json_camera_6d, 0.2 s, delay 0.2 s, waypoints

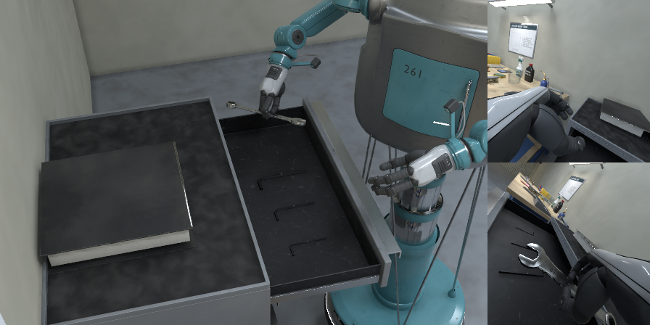R 68 -122 1686, -11 88 47, -47 37 -80, 6, tips 18 32 106, 19 61 107, 6 45 63. L 275 24 1255, -77 17 61, 47 -50 73, 47, tips 15 -16 124, 21 -78 125, 4 -78 125. Camera 2011, -3 -75 -67
{"right": {"position": [0.068, -0.122, 1.686], "rotation": [0.876, 0.305, -0.373, -0.470, 0.368, -0.802], "gripper": 0.006, "thumb": [0.018, 0.032, 0.106], "index": [0.019, 0.061, 0.107], "middle": [0.006, 0.045, 0.063]}, "left": {"position": [0.275, 0.024, 1.255], "rotation": [-0.426, -0.852, -0.304, 0.471, -0.495, 0.730], "gripper": 0.047, "thumb": [0.015, -0.016, 0.124], "index": [0.021, -0.078, 0.125], "middle": [0.004, -0.078, 0.125]}}

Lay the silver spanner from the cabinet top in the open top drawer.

{"right": {"position": [0.070, -0.062, 1.739], "rotation": [0.900, 0.270, -0.343, -0.436, 0.514, -0.739], "gripper": 0.000, "thumb": [0.019, 0.040, 0.103], "index": [0.020, 0.054, 0.103], "middle": [0.006, 0.045, 0.063]}, "left": {"position": [0.307, 0.069, 1.308], "rotation": [-0.479, -0.878, 0.000, 0.583, -0.318, 0.748], "gripper": 0.047, "thumb": [0.015, -0.016, 0.124], "index": [0.021, -0.078, 0.125], "middle": [0.004, -0.078, 0.125]}}
